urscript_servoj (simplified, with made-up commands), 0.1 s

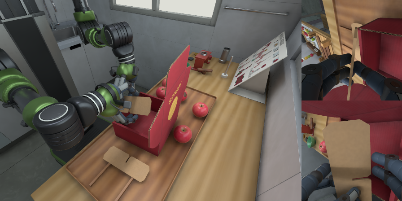R joints 6 12 81 85 -96 75, 573 -63 190, 21 71 -67, 23 -71 -67, 61, tips 0 -40 145, 12 38 146, -12 38 147. L joints -24 5 104 -4 -89 -66, 521 -54 173, 25 -70 -67, 22 71 -67, 0, tips 0 8 145, 12 -7 147, -12 -7 147. Torso joints 706. Base. Camera 787 -343 528, -35 66 -67, 88 47 1
right: servoj([0.1072, 0.2181, 1.4168, 1.4905, -1.6675, 1.3070])
right: rq_move(131)
right: set_thumb([0.000, -0.040, 0.145])
right: set_index([0.012, 0.038, 0.146])
right: set_middle([-0.012, 0.038, 0.147])
left: servoj([-0.4269, 0.0796, 1.8139, -0.0613, -1.5509, -1.1483])
left: rq_move(255)
left: set_thumb([0.000, 0.008, 0.145])
left: set_index([0.012, -0.007, 0.147])
left: set_middle([-0.012, -0.007, 0.147])
set_torso([0.706])
set_base([0.000, 0.000, 0.0000])

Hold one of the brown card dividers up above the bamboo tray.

right: rq_move(126)
right: set_thumb([0.000, -0.041, 0.145])
right: set_index([0.012, 0.040, 0.146])
right: set_middle([-0.012, 0.039, 0.147])
left: set_thumb([0.000, 0.000, 0.141])
left: set_index([0.012, 0.001, 0.143])
left: set_middle([-0.012, 0.001, 0.143])
set_base([0.000, 0.000, -0.0001])
